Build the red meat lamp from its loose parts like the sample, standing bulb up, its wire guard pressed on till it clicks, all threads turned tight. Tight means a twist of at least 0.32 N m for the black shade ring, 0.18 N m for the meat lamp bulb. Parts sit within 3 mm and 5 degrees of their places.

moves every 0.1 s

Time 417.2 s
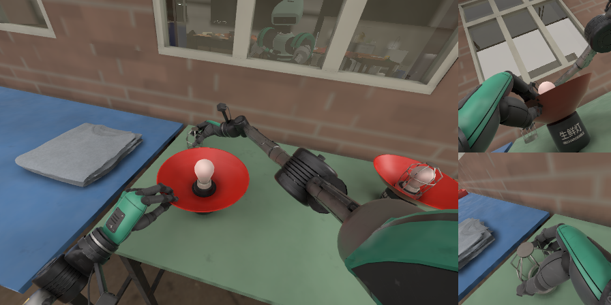C535 R473601415420558481477500597074t515496625i521582625m504589625r487582622l473585610e546562322 L474591324561538569483592465000t515458623i524449625m506446624r490457556l478458551e410592206 E468528

Rt500511501i500496500m500496500r500499500l500498500
Rt500509500i500493500m500496500r500496500
Rt500510500i500492500
R500498500t500512500m500496499
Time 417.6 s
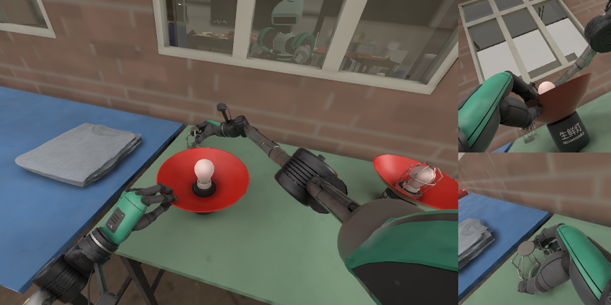C535 R473601415420558481477500597067t515502625i521582626m504586626r487582622l473584610e546562322 L474591324561538569483592465000t515458623i524449625m506446624r490457556l478458551e410592206 E468528

R500495499t501515500i500492499m500495499r501496500l500498500
R501488499500500501500t501516500i500491499m500494499
R501481499t501518500i500490499l500498500
R501478499t501519499m500494499r500496499
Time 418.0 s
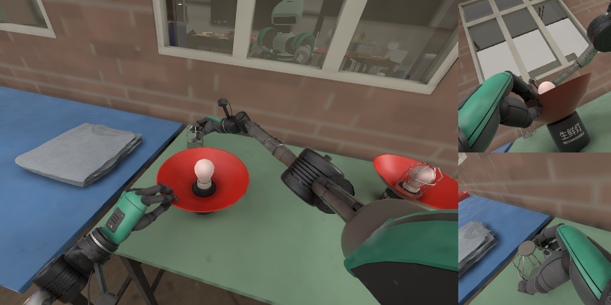C535 R473596415420557481477500597066t515502625i521580625m504585625r487582622l473581610e549562322 L474591324561538569483592465000t515458623i524449625m506446624r490457556l478458551e410592206 E468528

R500481499t501521499
R500488500t501522499i499490499m500493499
R500495500
Rt500523499i499488499r501495500
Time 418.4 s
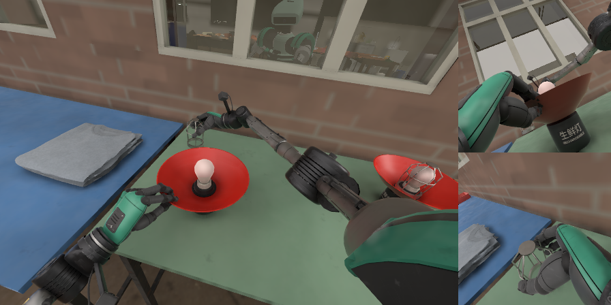C535 R473592415420557481477500597064t516503625i521580625m504585625r487582621l473581610e552561323 L474591324561538569483592465000t515458623i524449625m506446624r490457556l478458551e410592206 E468528

Rt500525499
hold
R500496499t501527499i500487499m500493499r501494499
R500491497500499500500t501528499i500486499m500492499e508495501
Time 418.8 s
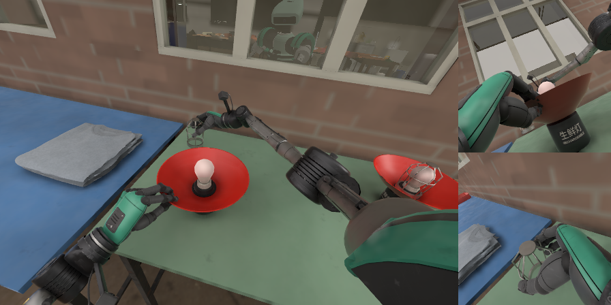C535 R473591414420557481477500597064t515503625i521580625m504584625r487582621l473581610e552561323 L474591324561538569483592465000t515458623i524449625m506446624r490457556l478458551e410592206 E468528

R502484494t501530498i500486498
R503476491
R504469485501499500500
R505462478501498500500
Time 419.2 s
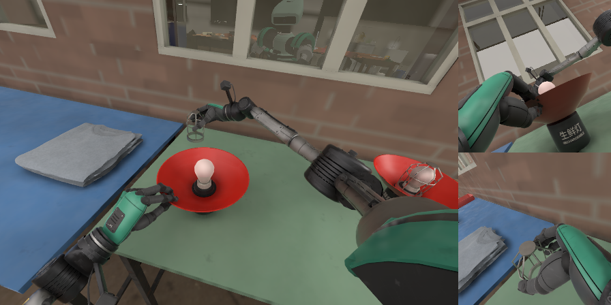C535 R474581411420557481476499597063t515503625i521578624m504584625r487581621l473581610e561558323 L474591324561538569483592465000t515458623i524449625m506446624r490457556l478458551e410592206 E468528

R507459472500497500500
R508460467
R509463463500498499500
R510467459500497499500
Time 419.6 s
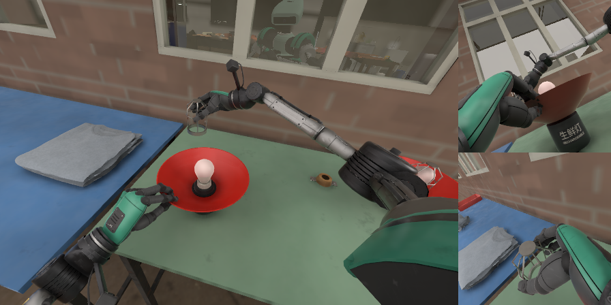C535 R478563394421558479473499596063t515503625i521578624m504584625r487581621l473581610e577553320 L474591324561538569483592465000t515458623i524449625m506446624r490457556l478458551e410592206 E468528

R511471456500497500500e536483486
R511475453500497500500e536481483
R512479451500497500500
R512484450500497500500
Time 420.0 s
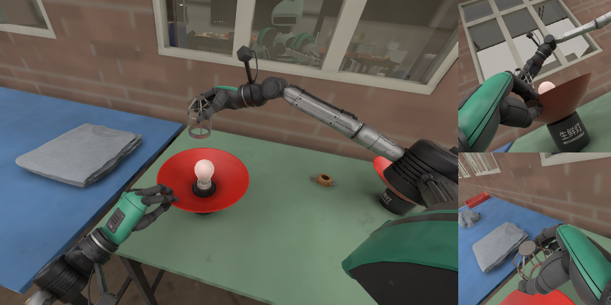C535 R483554374422558477470498595063t515503625i521578624m504584625r487581621l473581610e593546312 L474591324561538569483592465000t515458623i524449625m506446624r490457556l478458551e410592206 E468528

R512490450500497500500
R512496451500496500500
R510500457
R508504465500497499500t500531498i499488499r502494500
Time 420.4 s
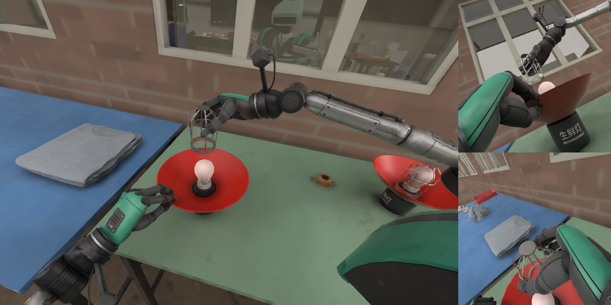C535 R488553354423559474467498594063t515503625i521578624m504584625r487581621l473581610e606537302 L474591324561538569483592465000t515458623i524449625m506446624r490457556l478458551e410592206 E468528

R506506474500497499500
R504505483
R502503490500499500500
R501501496500499500500
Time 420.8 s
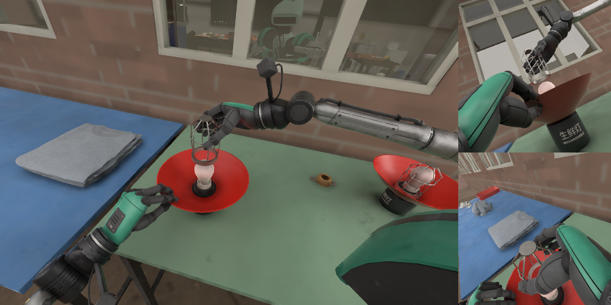C535 R490555347424559473465498594063t515503625i521579625m504584625r487582622l473581610e610532296 L474591324561538569483592465000t515458623i524449625m506446624r490457556l478458551e410592206 E468528

hold
hold
hold
R499501499500500499500
R499504499
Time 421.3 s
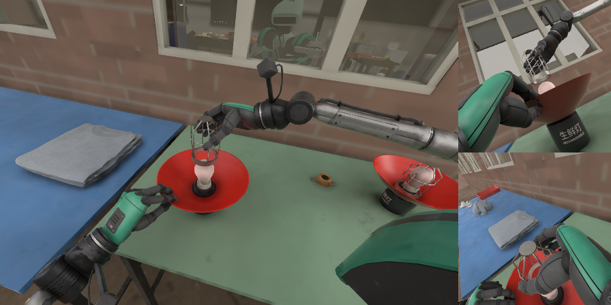C535 R490555347425560472464498593063t515503625i521579625m504584625r487582622l473581610e610532296 L474591324561538569483592465000t515458623i524449625m506446624r490457556l478458551e410592206 E468528

R499508499500500499500
R499512499500500498500
R499516499
R499519499
